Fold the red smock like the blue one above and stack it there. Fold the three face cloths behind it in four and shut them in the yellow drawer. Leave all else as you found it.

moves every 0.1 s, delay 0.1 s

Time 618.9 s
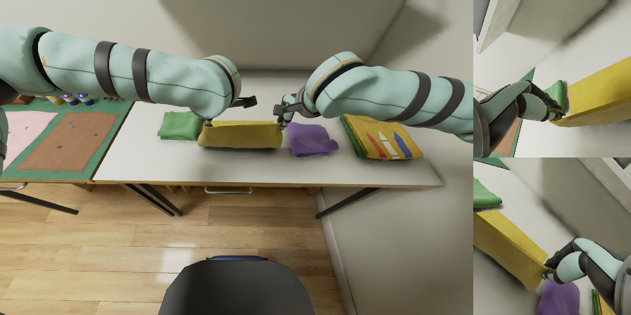C558 R530580327490600500501500600000t511530605i518539605m503539606e606541281 L479580327495600501545503411000t510467606i518457606m508455607e419523294 E500541

R500512482 L499512482500504500500
R500512482498500499500 L499512482499504500500e496513502
R500512482498500498500 L500512482499504500500e496513502
R499512483498500498500 L499512483500504500500e497508501
R499511482 L499512482500505500500e498508501
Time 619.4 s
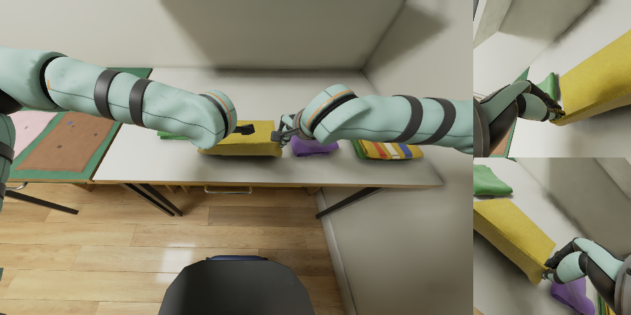C558 R530588317493600497501503600000t511530605i518539605m503539606e607543281 L479588317495600500538502408000t510467606i518457606m508455607e418527295 E500541

R500511481498500499500 L500511481499505500500e498511502
R500510482497500499500 L500510481499505500500e499508501
R500509482497500500500 L499509482500505500500e498508501
R500508482497500500500 L499508482500505500500e498509501
R500508485 L499508484499504500500e499508501
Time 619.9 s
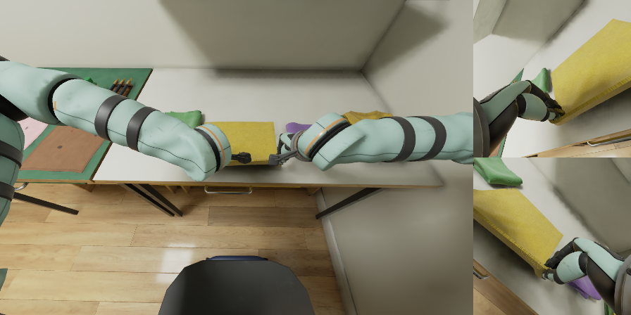C558 R530595307494600492501508600000t511530605i518539605m503539606e607545280 L479595307495600501529502404000t510467606i518457606m508455607e417531295 E500541

R499505488499499500500 L499505487499503500500
R500502492499499500500 L500503492500502500500
R500499497499500500500 L500500497500501500500
hold
hold
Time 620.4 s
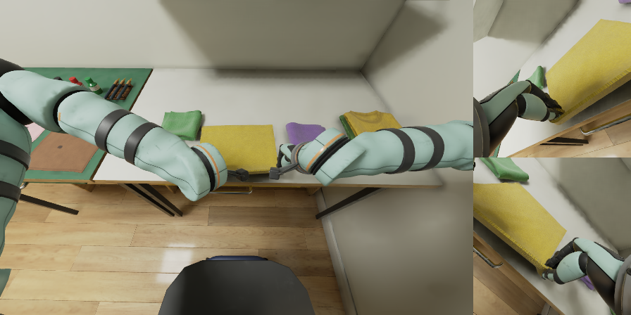C558 R530598303495599490500510600000t511530605i518539605m503539606e607546280 L479598303495600500525502403000t510467606i518457606m508455607e418532296 E500541

R500494503 L499494503
R500490507 L500489507
R500487509500500501500 L500487510
R501485511500500502500 L500485512
R501485513 L500484514
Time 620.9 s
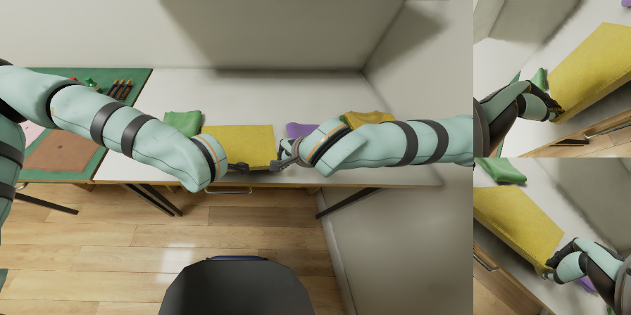C558 R530594306494599490500510599000t511530605i518539605m503539606e608544280 L479594306495600500525501403000t510467606i518457606m508455607e416530295 E500541

R501485515500500501500 L500485516500499500500
R501487517499499502500 L500487517499495500500
R501489518497499502500 L499489519499492500500
R501490519496500502500 L500491520499491500500
R500491520497500502500 L500491520499491500500
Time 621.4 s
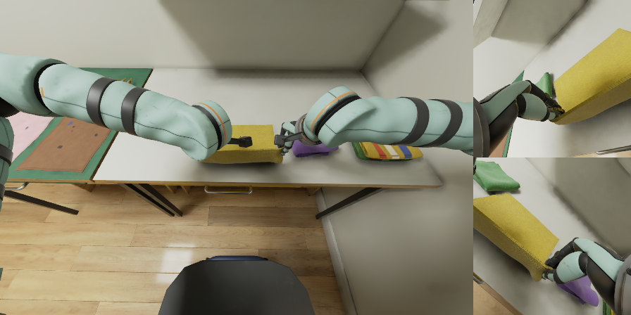C558 R531588314491599487499513599000t511530605i518539605m503539606e608542280 L479588315495600498531500405000t510467606i518457606m508455607e416527294 E500541

R501493520497500502500 L499493521499491500500
R501494520496500501500 L499494521499490500500e507503503
R500496520496500501500 L500497520499489500500e510504504
R501498520497500502500 L500500520499488501500e513505505
R501501520497500502500 L499501521500488501500e515505505
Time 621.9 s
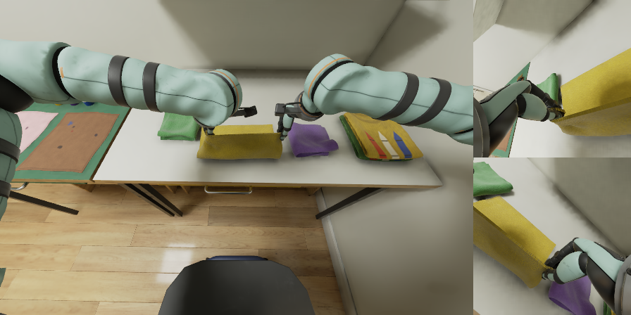C558 R531586326488597478499522598000t511530605i518539605m503539606e605543282 L479586327495600494551497414000t510467606i518457606m508455607e422526296 E500541

R501503519497500501500 L499503521500488501500
R501504519497500501500 L500504520499488500500
R501505519497500501500 L499505519499488500500
R500506518497500501500 L499506519500488501500
R501507517497500502500 L499507518500488501500
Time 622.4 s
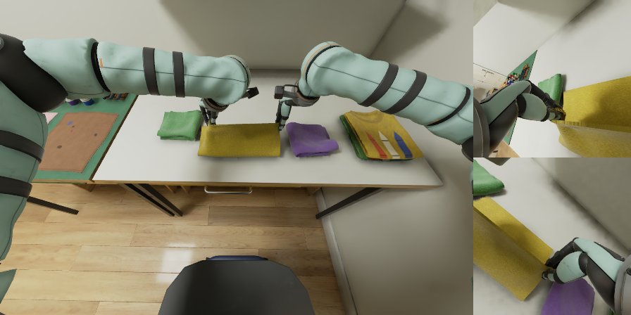C558 R532588336486595472498528596000t511530605i518539605m503539606e601545285 L479588338495599490568496427000t510467606i518457606m508455607e429528297 E500541

R501509516497500503500 L499509517499488501500
R501511516496500502500 L499510517499488502500
R501512515495500502500 L499511516499488502500
R500512514496500503500 L499512515499488501500
R500512512496500502500 L499512513498488501500t507468485
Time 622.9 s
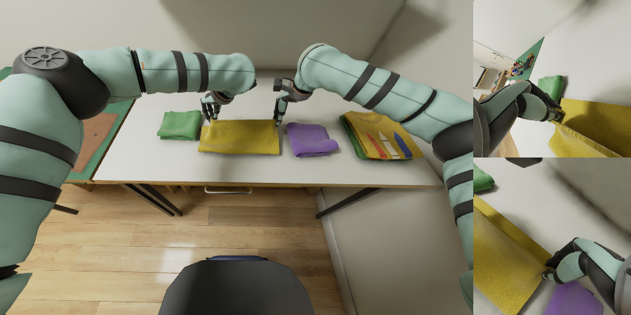C558 R532595346482591463497537593000t511530605i518539605m503539606e594551289 L479595349495599485585497447000t509467606i518457606m508454607e443535299 E500541

R500512510496500501500 L499511512497488502500
R500511508497500500500 L499510510498490502500
R500509505498500500500 L499508506499493501500
R500505502 L498504501
hold
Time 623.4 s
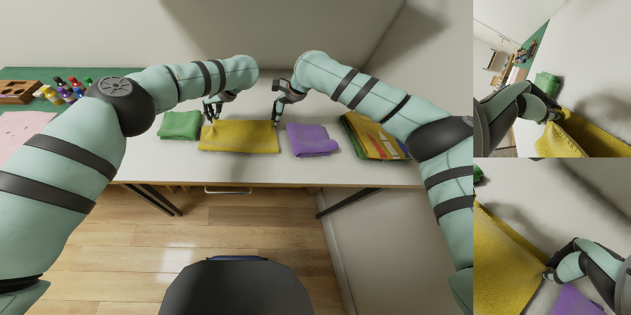C558 R533602351480588457496543590000t511530605i518539605m503539606e590554290 L479601354495598480593497463000t509467606i518457606m508454607e455542298 E500541

L499498498501500500500
hold
hold
L499499496
R499499499 L498500493
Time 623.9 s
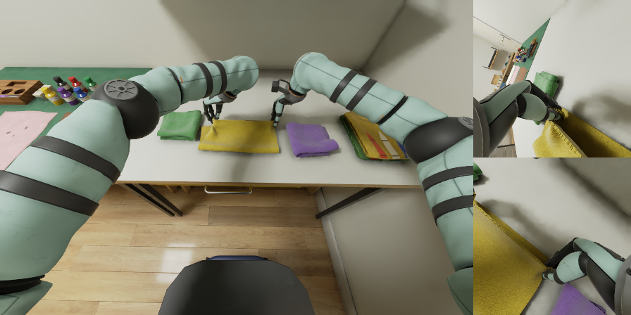C558 R533602351480588457496543590000t511530605i518539605m503539606e590555291 L479602355495598480593497464000t509467606i518457606m508454607e455542298 E500541

R499500499 L498500492
R500500499 L499500491
R500500499 L499500490
R500501499 L499500491
L499500492
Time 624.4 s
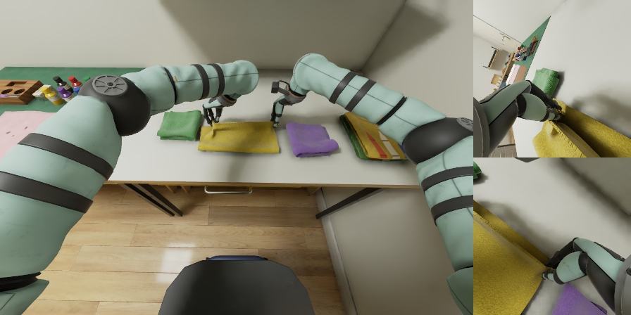C558 R533603351480588457496543590000t511530605i518539605m503539606e590555291 L479603351495598481593497463000t509466605i518457606m508454607e451541299 E500541

R499500498 L499500493
R499499498
hold
hold
hold
R500493497501500500500 L499494496500502500500
